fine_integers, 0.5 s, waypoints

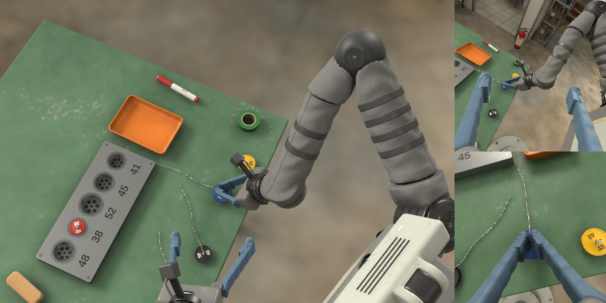R 463 -122 41, 58 10 -81, 19 -98 1, 0. L 327 102 417, 36 -83 -44, -82 -50 27, 124. Camera 149 378 1475, 24 -37 -90, -76 -65 7
46346,-12205,4079,-29270,-2789,-9481,43,32658,10178,41747,19937,-9061,10133,12400

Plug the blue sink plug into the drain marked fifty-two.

54208,-7178,9318,-29474,-1958,-9562,0,32644,10162,41750,19939,-9063,10133,12400
